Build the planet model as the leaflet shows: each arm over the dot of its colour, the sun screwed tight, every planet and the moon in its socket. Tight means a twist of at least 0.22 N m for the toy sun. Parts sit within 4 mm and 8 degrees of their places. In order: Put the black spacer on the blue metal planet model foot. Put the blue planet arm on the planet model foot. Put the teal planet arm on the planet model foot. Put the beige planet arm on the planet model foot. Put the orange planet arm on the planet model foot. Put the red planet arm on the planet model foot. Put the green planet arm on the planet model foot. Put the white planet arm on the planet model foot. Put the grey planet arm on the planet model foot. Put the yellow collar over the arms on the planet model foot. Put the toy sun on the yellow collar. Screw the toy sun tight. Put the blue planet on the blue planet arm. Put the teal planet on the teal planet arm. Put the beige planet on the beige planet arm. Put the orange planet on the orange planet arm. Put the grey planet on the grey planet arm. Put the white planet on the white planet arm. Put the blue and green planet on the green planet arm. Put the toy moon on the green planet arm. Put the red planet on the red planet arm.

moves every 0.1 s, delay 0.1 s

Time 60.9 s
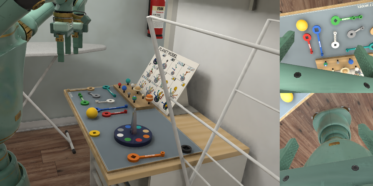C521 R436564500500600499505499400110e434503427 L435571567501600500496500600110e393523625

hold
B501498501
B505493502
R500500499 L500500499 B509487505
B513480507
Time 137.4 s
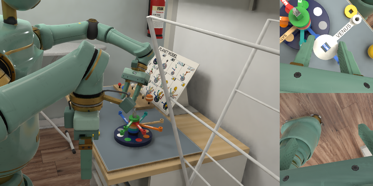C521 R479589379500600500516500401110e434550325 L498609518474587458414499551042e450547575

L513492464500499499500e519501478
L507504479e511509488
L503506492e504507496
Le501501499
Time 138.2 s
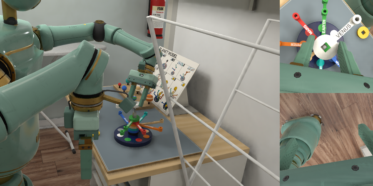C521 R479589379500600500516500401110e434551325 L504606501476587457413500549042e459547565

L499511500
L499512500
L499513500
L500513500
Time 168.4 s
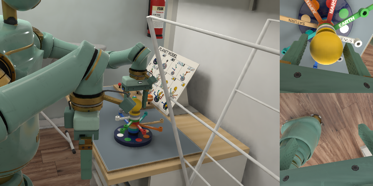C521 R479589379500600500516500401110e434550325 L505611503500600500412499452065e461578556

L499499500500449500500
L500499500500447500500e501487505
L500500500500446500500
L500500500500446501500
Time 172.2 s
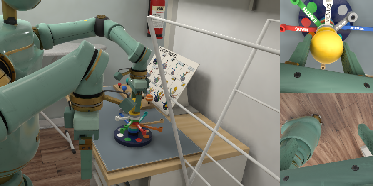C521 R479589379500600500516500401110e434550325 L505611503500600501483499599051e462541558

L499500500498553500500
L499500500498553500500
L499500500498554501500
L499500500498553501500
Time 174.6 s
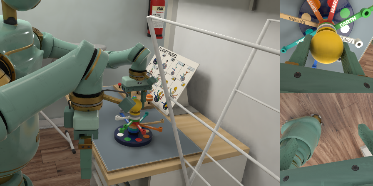C521 R479588379500600500516500401110e434551325 L505611504500600501410500457051e461578556

L500500500500500500500
hold
L500499499
hold
L500500500500500500500
hold
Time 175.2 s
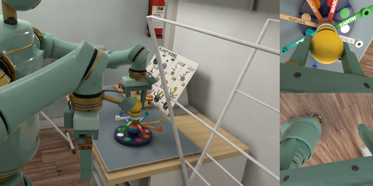C521 R479589379500600500516500401110e434551325 L505611504500600501409500458051e461578556

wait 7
L500499498499500500514
L500499497498497500500
L500500497499483500500
L500500499500468500500
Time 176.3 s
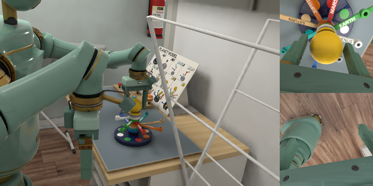C521 R479589379500600500516500401110e434551325 L505611503500600500410500456065e461578556

L500499500500457500500
L500499500500450500500
L499499500500447500500e501487505
L499499500500446500500
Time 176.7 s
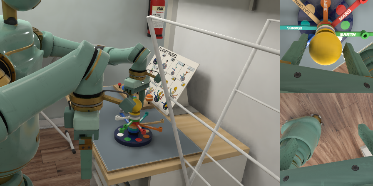C521 R479589379500600500516500401110e434551325 L505611503501600500452500412065e461573558

L500499500501447500500
L500499500501447500500
L499500500500447500500
L499500501500447501500
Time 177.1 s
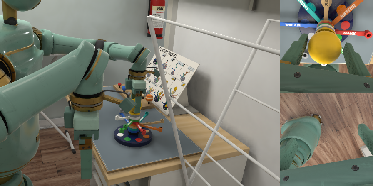C521 R479589379500600500516500401110e434551325 L505611503501600501532500405065e462566560

L500499501500447501500
L500499500500447500500
L499499500500447500500
L499499500501447500500e501488499
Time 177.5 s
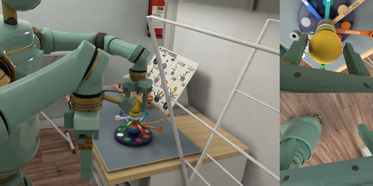C521 R479589379500600500516500401110e434551325 L505611503501600501591500459065e462559560

L500499500501447500500
L500500500500447500500
L499499500500446501500
L499499500500446501500
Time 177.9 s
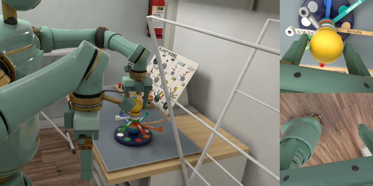C521 R479589379500600500516500401110e434551325 L505611503500600501593499538065e463553560

L499499500500447500500
L499499500500447500500
L499499500500447500500
L500499500500446500500
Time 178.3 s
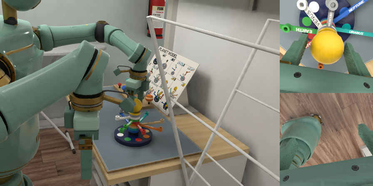C521 R479589379500600500516500401110e434551325 L505611503499600500535500594065e462546559

L500500500500446500500
L500500500500448501500
L499499500500453501500
L499499500501463500460
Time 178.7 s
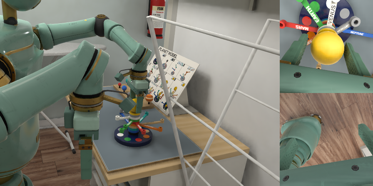C521 R479589379500600500516500401110e434551325 L505612503499600499455500589065e462539558

L499499500501479500460
L500499500500493500460
L500499499500499500490
L500499499500500500490
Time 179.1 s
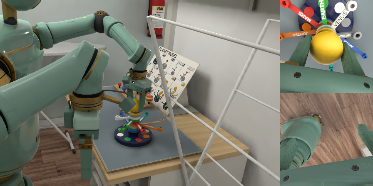C521 R479589379500600500516500401110e434551325 L505611503499600499426500568051e462536557

L500499499500501500490
hold
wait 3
L500499499500516500500
L500499499500534499500
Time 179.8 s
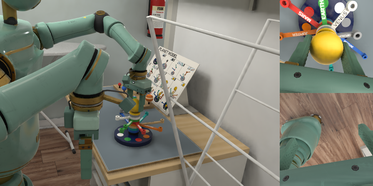C521 R479589379500600500516500401110e434551325 L505611503499600500426500568051e462536557

L500499499500545499500
L500499499499552499500
L500499499499555500500
L500499498499554500500
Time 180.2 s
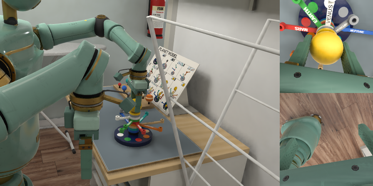C521 R479589379500600500516500401110e434551325 L505611503500600500480500598051e462541559

L500499498499555500500
L500499498498555500500
L500499498498555500500
L500499498498555500500
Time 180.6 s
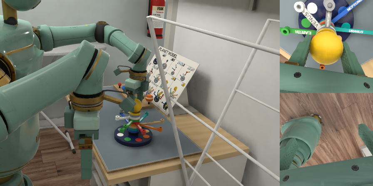C521 R479589379500600500516500401110e434551325 L505612503500600501558499581051e462548560

L500499498498555500500
L500499498498555501500
L500499498498555501500
L500499498499555501500
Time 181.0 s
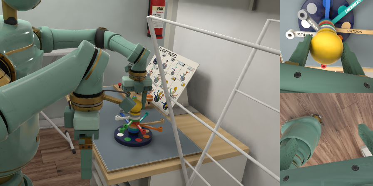C521 R479588379500600500516500401110e434551325 L505612503501600501599499513051e462555561

L500499499499554501500
L500499499499555501500
L500499500499555500500
L500499499500555500500
